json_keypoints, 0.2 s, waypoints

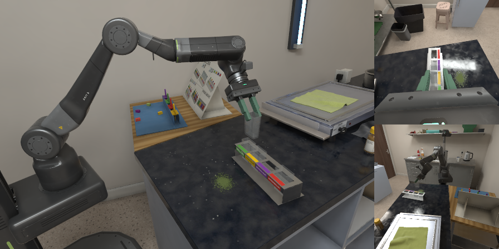R 614 -443 1022, -20 -63 -75, -96 29 2, 31. Base. Camera 4 -862 1366, 55 70 -45, 76 -64 -8
{"arm": {"points": [638.1, -367.6, 1111.6, 638.1, -450.6, 1021.3, 589.2, -435.8, 1022.1]}, "base": [0.0, 0.0, 0.000]}

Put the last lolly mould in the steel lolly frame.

{"arm": {"points": [634.5, -418.9, 1106.7, 627.3, -501.1, 1017.1, 588.2, -487.7, 1017.5]}}
